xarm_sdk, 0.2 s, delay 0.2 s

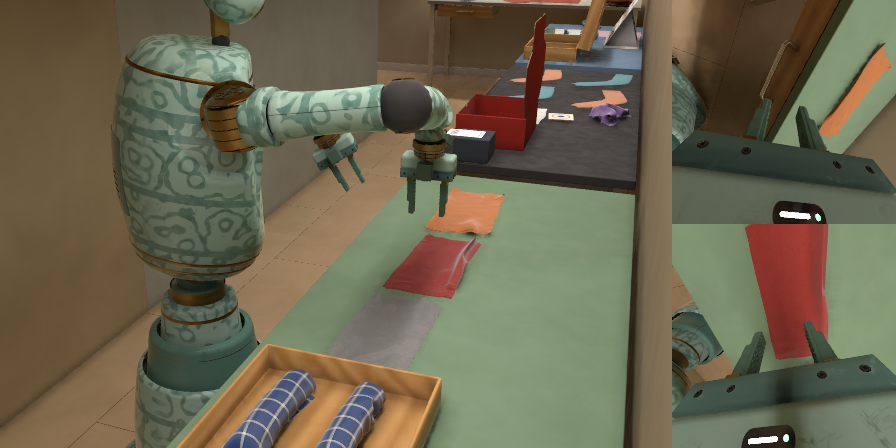R 484 -174 928, 0 0 -100, 83 -56 0, 55. L 435 211 866, 47 -18 -86, 81 -29 50, 36. Base. Camera -103 -1591 1512, 24 89 -38, 96 -26 0
right.set_servo_cartesian([484.2, -173.6, 927.8, 179.8, 0.0, 55.6])
right.set_gripper_position(425)
left.set_servo_cartesian([434.6, 210.7, 866.0, 149.9, 0.4, 70.2])
left.set_gripper_position(279)
base.move(0.0, 0.0, 0.0)

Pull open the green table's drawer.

right.set_servo_cartesian([484.1, -173.7, 927.9, 179.9, 0.0, 55.6])
left.set_servo_cartesian([422.9, 251.3, 825.6, 137.1, 0.8, 59.5])
base.move(-0.1, -0.1, 0.0)
